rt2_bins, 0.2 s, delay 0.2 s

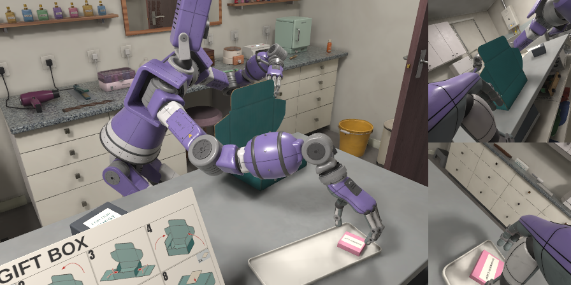R 666 -509 897, 3 -2 -100, 87 -50 4, 63, tips 15 8 124, 21 86 125, 4 86 125, -13 87 122. L 420 199 998, -11 -38 -92, -10 92 -37, 51, tips 15 -14 125, 21 -80 125, 4 -80 125, -13 -80 122. Base. Camera 467 -1228 1467, -18 88 -44, 98 19 -3

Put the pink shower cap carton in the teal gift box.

0 128 128 118 128 128 128 88 128 128 128 128 128 128 128 128 128 128 128 128 128 128 128 128 128 128 120 128 128 128 128 128 128 128 128 128 128 128 128 128 128 128
